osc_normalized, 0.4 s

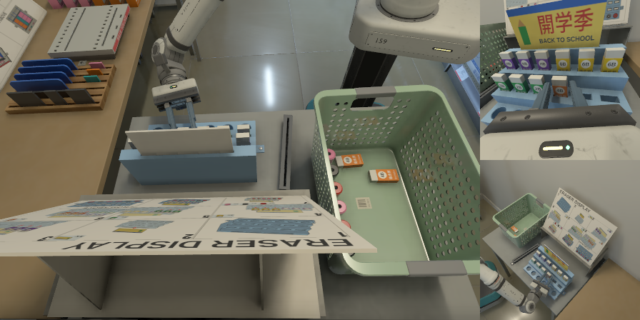R 602 -463 886, 82 53 -24, 54 -84 -2, 37. Camera 931 -164 1427, -45 -22 -86, -32 94 -7

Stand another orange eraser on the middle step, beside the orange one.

[-0.155, -0.009, 0.223, 0.017, 0.046, -0.123, 0.33]
